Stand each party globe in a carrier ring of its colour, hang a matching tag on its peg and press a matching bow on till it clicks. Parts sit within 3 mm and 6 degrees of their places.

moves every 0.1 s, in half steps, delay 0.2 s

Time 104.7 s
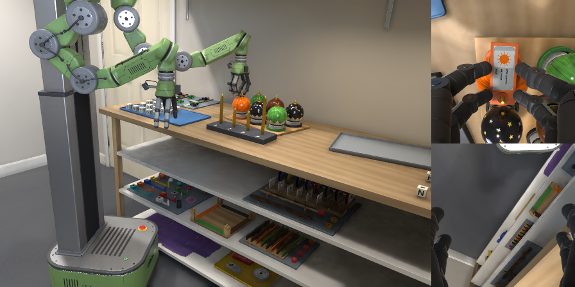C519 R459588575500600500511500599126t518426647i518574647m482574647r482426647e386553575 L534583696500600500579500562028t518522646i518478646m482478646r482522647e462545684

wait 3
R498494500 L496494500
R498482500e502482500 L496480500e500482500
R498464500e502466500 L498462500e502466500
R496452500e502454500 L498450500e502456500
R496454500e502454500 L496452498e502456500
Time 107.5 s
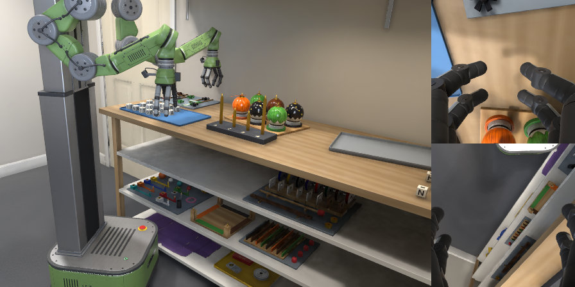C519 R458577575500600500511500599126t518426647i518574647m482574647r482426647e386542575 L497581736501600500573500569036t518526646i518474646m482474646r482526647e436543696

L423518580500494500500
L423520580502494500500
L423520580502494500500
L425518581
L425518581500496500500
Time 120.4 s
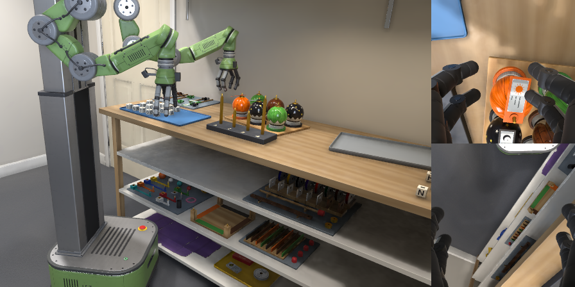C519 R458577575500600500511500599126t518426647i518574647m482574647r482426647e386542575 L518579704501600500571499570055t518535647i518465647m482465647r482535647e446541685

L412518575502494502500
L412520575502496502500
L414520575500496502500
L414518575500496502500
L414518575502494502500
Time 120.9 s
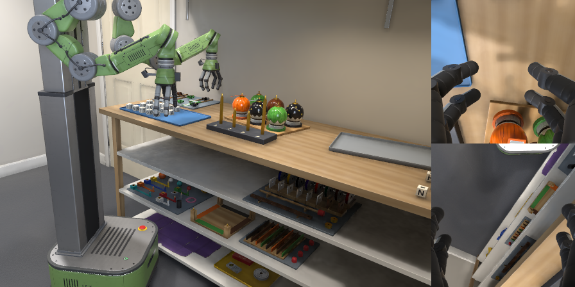C519 R458577575500600500511500599126t518426647i518574647m482574647r482426647e386542575 L496584723501600500568500573055t518535647i518465647m482465647r482535647e431545689

L414518575502494502500
L414518573502494500500
L414516573
L414516575502496500500
L414518575500494502500
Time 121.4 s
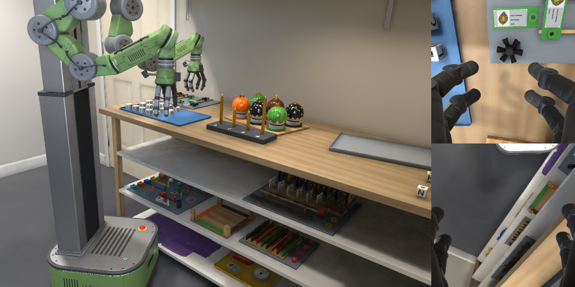C519 R458577575500600500511500599126t518426647i518574647m482574647r482426647e386542575 L474589743500600499564500576055t518535647i518465647m482465647r482535647e421548692

L414518575500494502500
L416516574
L416516574502496500500
L418516570502494500500
L425516564
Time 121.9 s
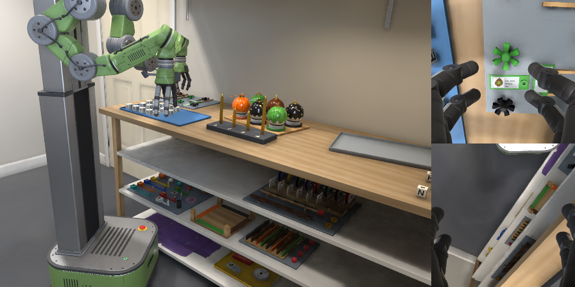C519 R458577575500600500511500599126t518426647i518574647m482574647r482426647e386542575 L452594763500600499562501579055t518535647i518465647m482465647r482535647e415549698

L442516550502496502500
L460514532
L480508514
L494500503
L498498498
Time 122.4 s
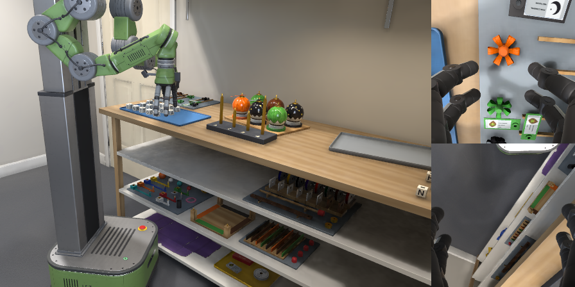C519 R458577575500600500511500599126t518426647i518574647m482574647r482426647e386542575 L436598778500600499558501581055t518535647i518465647m482465647r482535647e412549706

Le497472492
hold
hold
hold
hold
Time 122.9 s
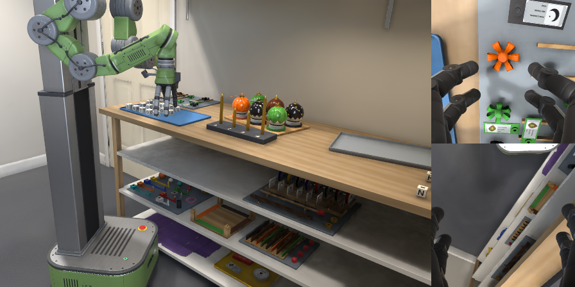C519 R458577575500600500511500599126t518426647i518574647m482574647r482426647e386542575 L435599779499600500558501581055t518535647i518465647m482465647r482535647e412547706

hold
L500498496
hold
hold
L500498498
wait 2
L498514498
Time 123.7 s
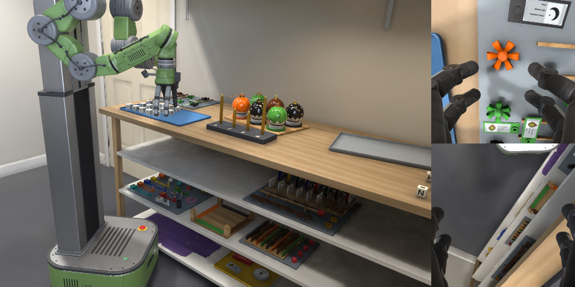C519 R458577575500600500511500599126t518426647i518574647m482574647r482426647e386542575 L435599778500600500558501581055t518535647i518465647m482465647r482535647e412547706

L498530496
L498542496
L500542496502500498500
L500540498
L498532498t500497500i500503500m500503500r500497500
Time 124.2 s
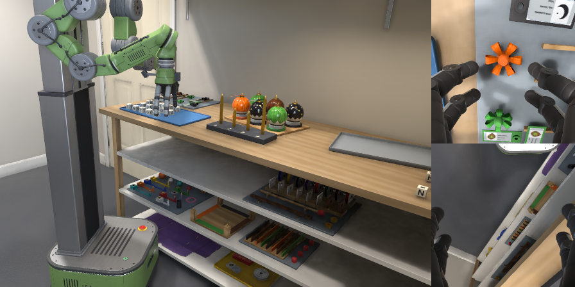C519 R458577575500600500511500599126t518426647i518574647m482574647r482426647e386542575 L435605778499600499558501581055t518535647i518465647m482465647r482535647e412550706

Lt500491500i500509500m500508500r500492500
L498502498500500500500t500488500i500512500m500512500r500488500
Lt500492500i500508500m500508500r500492500
Lt500498499i500506498m500502499r500498499
Lt500498498i500508497m500501499r500499499
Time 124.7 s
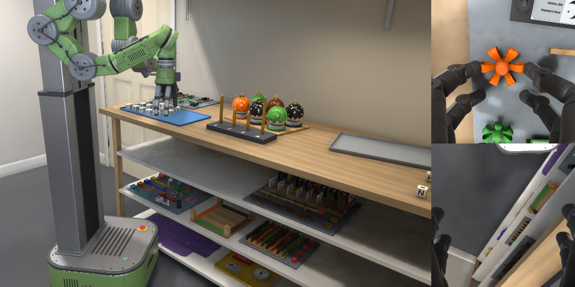C519 R458577575500600500511500599126t518426647i518574647m482574647r482426647e386542575 L435611778500600500558500581044t518529648i518469648m482473647r482526647e412552705

Lt500497498i500507498
L500494498t500491498i500509498m500505499r500495499
L511478491500496500500
L526462483500490500500
L552454467500480500500
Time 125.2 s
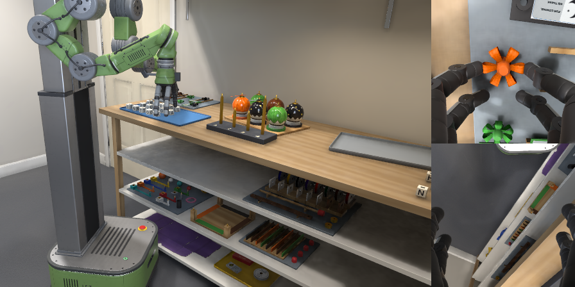C519 R458577575500600500511500599126t518426647i518574647m482574647r482426647e386542575 L435610778500600500558500581042t518529647i518471646m482476646r482524646e412552705

L575454456500472500500
L590458445500468500500
L596462444500466500500
L597466442498466500500
L596468444498466498500
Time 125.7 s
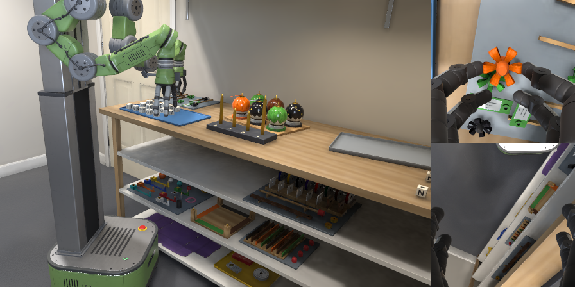C519 R458577575500600500511500599126t518426647i518574647m482574647r482426647e386542575 L453599768500600501540500592039t518526646i518471646m482479645r482520645e416550701

L594466444500466498500
L595466442500466498500
L593466439500466498500
L591468437498464500500
L588466433498464500500
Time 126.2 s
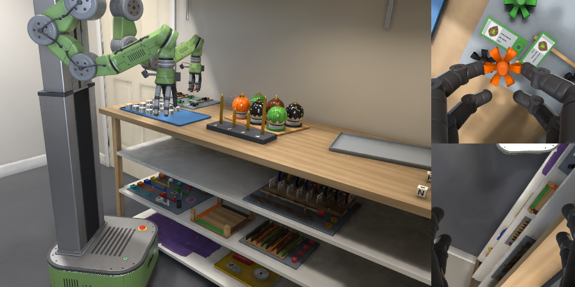C519 R458577575500600500511500599126t518426647i518574647m482574647r482426647e386542575 L478591753500600501510499600037t518526646i518472646m482479645r482520645e425549699

L584464428498464498500
L582464424500464498500
L579464422500464498500
L579464422500464498500
L577464422498464498500
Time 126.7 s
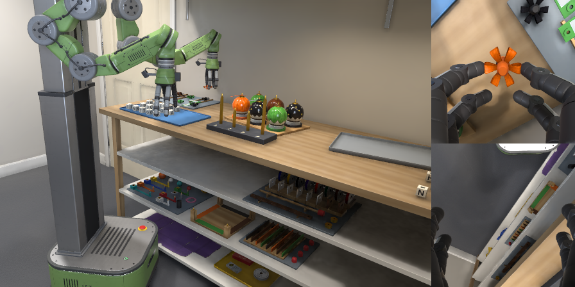C519 R458577575500600500511500599126t518426647i518574647m482574647r482426647e386542575 L501583735500600501477499597036t518525646i518473646m482479645r482520645e437545697

L576466424498466500500
L572468425500466500500
L565470434500470498500
L552476443500474498500
L539484458498480498500
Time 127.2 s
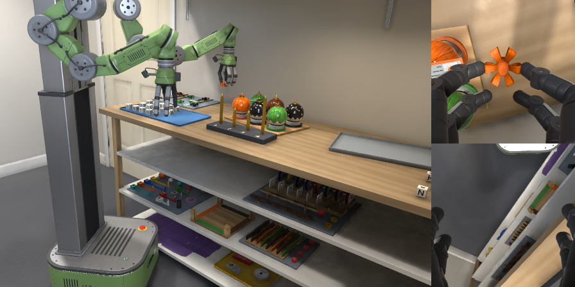C519 R459577575500600500511500599126t518426647i518574647m482574647r482426647e386542575 L521574715499600501448499586036t518525646i518473646m482479645r482520645e451539692

L527492471498486498500
L514498483
L503502494
L498504500
L496504500
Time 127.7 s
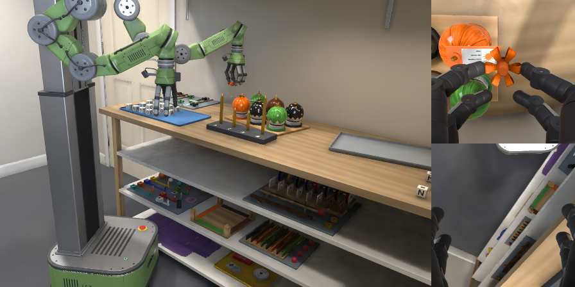C519 R458577575500600500511500599126t518426647i518574647m482574647r482426647e386542575 L529572707500600500437500578036t518525646i518473646m482479645r482520645e459537689

L496502500
hold
L498498500
hold
L500498496
L514498481
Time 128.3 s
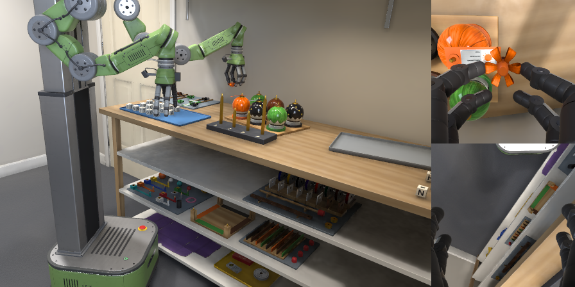C519 R458577575500600500511500599126t518426647i518574647m482574647r482426647e386542575 L529573707500600500438500578035t518525646i518474646m482479645r482520645e459538689

L528498467t500495499i500508499m500501500r500498500e526488487
L537500458e528482483
L539502456e526480481
L534506459
L527508469
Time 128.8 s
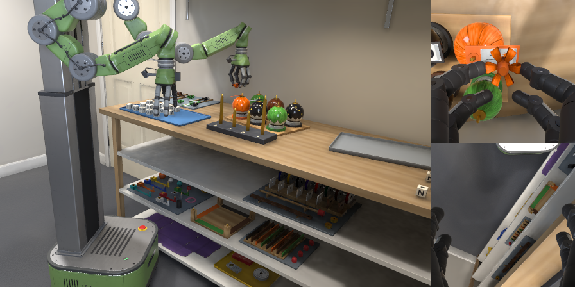C519 R459577575500600500511500599126t518426647i518574647m482574647r482426647e386542575 L535574701500600500438500578035t518525646i518474646m482480645r482519645e463536687

L516508478
L509506487
L503508492
L500508496
L500510498
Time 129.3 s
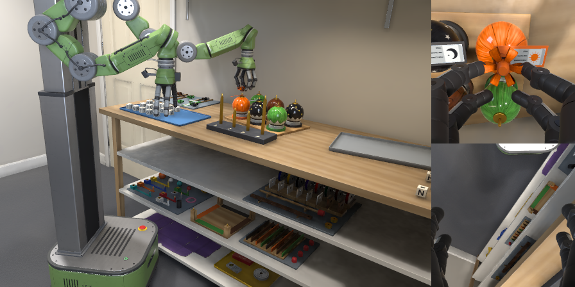C519 R458577575500600500511500599126t518426647i518574647m482574647r482426647e386542575 L541576695500600500438500578036t518525646i518474647m482480645r482518645e467534683

L498510498t500496499i500506499
L496510500t500498500i500503500
L496508500t500499500i500501500m500499500r500501500
L498506500t500500499i500500499m500498500r500502500
Lt500501499i500500499m500497500r500503500
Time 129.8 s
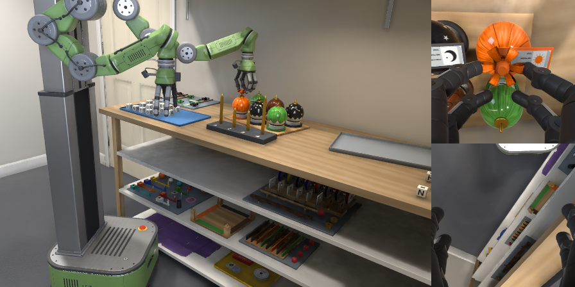C519 R458577575500600500511500599126t518426647i518574647m482574647r482426647e386542575 L541579694500600500438500578040t518527647i518471648m482480645r482519645e467535683

L498500500t500502499i500500499m500497500r500503500
Lt500504500i500497500m500492501r500508501
Lt500507500i500494499m500489501r500512501
L496496500r500511501
L496494498t500502500i500498500m500494501
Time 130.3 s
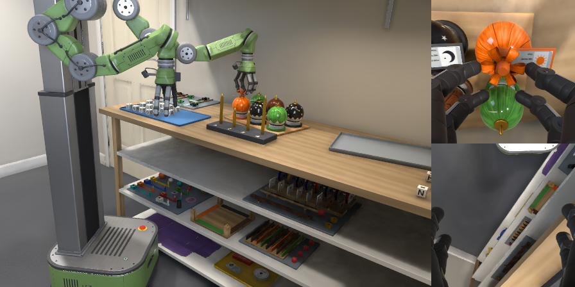C519 R458577575500600500511500599126t518426647i518574647m482574647r482426647e386542575 L541580694500600500438500578048t518532646i518467647m482474646r482525646e467536683

L498492498t500499500i500501500
L498486498
L498480500t500498500i500502500m500503500r500498500
L498482500t500493500i500508500m500509500r500492500
L498486498t500488500i500512500m500512500r500488500
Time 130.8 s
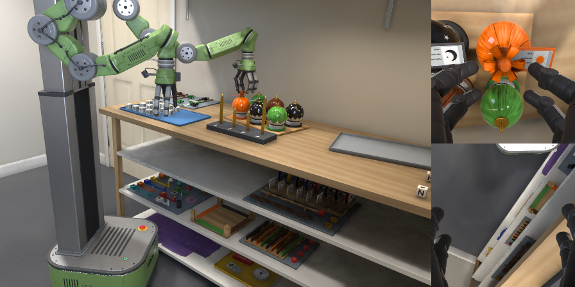C519 R458577575500600500511500599126t518426647i518574647m482574647r482426647e386542575 L541578694500600500438500578054t518535646i518465646m482466647r482533646e467535683

Lt500488500i500512500m500507500r500489500
Lt500495500i500505500m500505500r500496500
L496498500m500501500
Lt500496499i500505499m500507498r500495499
Lt500498500i500503500m500502500r500498500
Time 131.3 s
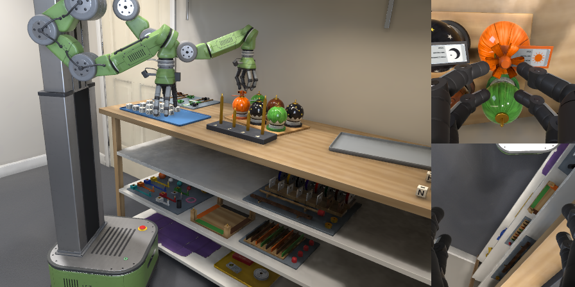C519 R458577575500600500511500599126t518426647i518574647m482574647r482426647e386542575 L542576694500600500438500578030t518522647i518477647m482477647r482522646e468534683

L498502500500498500500t500497499i500504499m500504499r500496499
L498508498500496500500t500500501i500500501m500499501r500501501
L496512498
L496514500
L496516500t500501500i500499500
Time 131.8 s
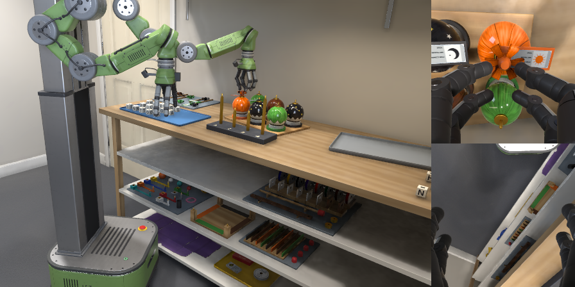C519 R458577575500600500511500599126t518426647i518574647m482574647r482426647e386542575 L541577694500600500436500577024t518520646i518480646m482481646r482520646e468534683

L496518500
L496520500
L496520500
L496520500i500499501
L496518500
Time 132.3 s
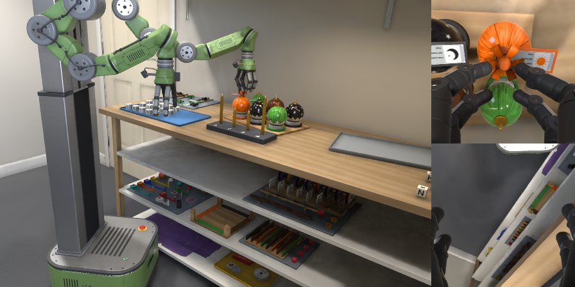C519 R458577575500600500511500599126t518426647i518574647m482574647r482426647e386542575 L541578694501600500436500577024t518520646i518480646m482480647r482521647e468535683

L496510500
L496500500t500502502
L496492500i500498502
L496486500
L496486500
Lt500499499i500501499
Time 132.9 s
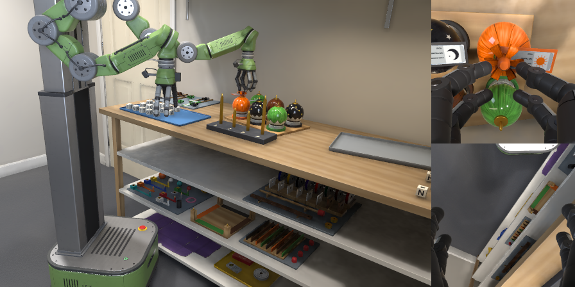C519 R459577575500600500511500599126t518426647i518574647m482574647r482426647e386542575 L542578694500600500436500577026t518521647i518480647m482480647r482521647e468534683

hold
Lt500499499
hold
hold
hold
L496498502
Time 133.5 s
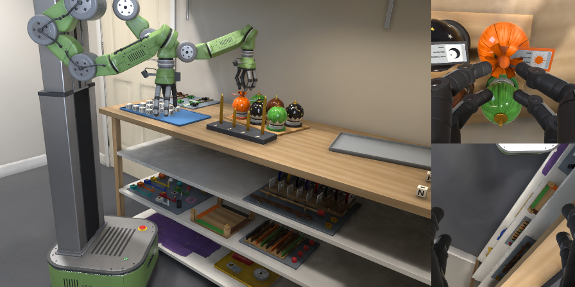C519 R458577575500600500511500599126t518426647i518574647m482574647r482426647e386542575 L541576694500600500436500577025t518521647i518480647m482480647r482521647e468534683

hold
hold
hold
L489486513502498500500t500498500i500503500m500503500r500496500
L475478532t500495500i500505500m500505500r500494500
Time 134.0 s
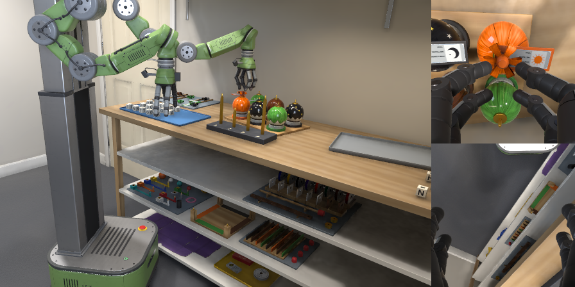C519 R458577575500600500511500599126t518426647i518574647m482574647r482426647e386542575 L541576694500600500436500577025t518521646i518480647m482480647r482521647e467534683

L458484558502498498500i500505500m500506500r500494500
L443502579502496498500t500495500i500505500m500506500r500494500
L436512590502496498500t500495500i500505500m500506500r500494500
L434518592502496498500t500495500i500505500m500506500r500494500
L434522592502496498500t500495500i500505500m500506500r500494500
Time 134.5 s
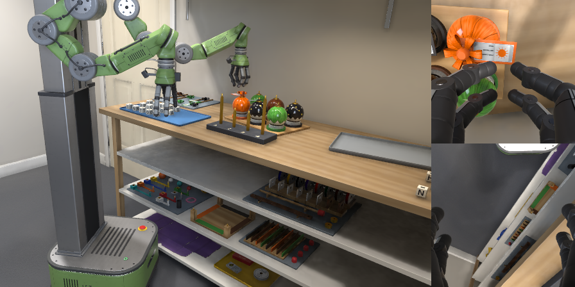C519 R458577575500600500511500599126t518426647i518574647m482574647r482426647e386542575 L532574707501600502434500575013t518514646i518485647m482487647r482513647e462536688

L436522590504494498500t500495500i500505500m500506500r500494500
L436520590t500495500i500505500
R498500498 L436520590504496498500t500495500i500505500m500503499r500497499
L436520592504496498500t500497499i500505498m500507497r500493497
L436522590504494498500t500495498i500508497m500510496r500490496
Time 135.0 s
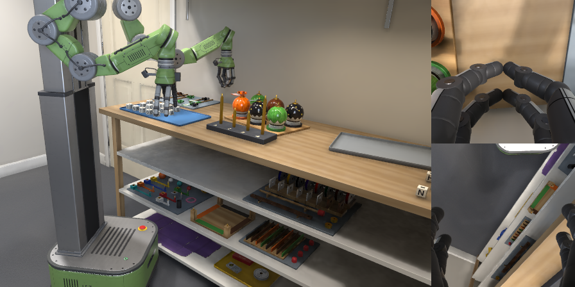C519 R458577575500600500511500599126t518426647i518574647m482574647r482426647e386542575 L518579729503600503432500573000t518507647i518492647m482493648r482507648e450543696

L434522592t500497498i500506497m500508497r500492497
L434522590502496498500
L436520590504496498500
L436520590504494496500m500507497r500493497
L436520590
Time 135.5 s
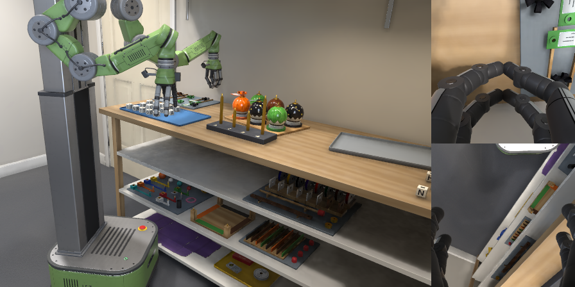C519 R458577575500600500511500599126t518426647i518574647m482574647r482426647e386542575 L502585753505600505429500570000t518506646i518494647m482494647r482506647e441548704

L436518590504496496500m500506497r500494497
L434520590504496498500
L436520590504494498500e476490540
L436520590504494496500e477486544
L436520590i500504498
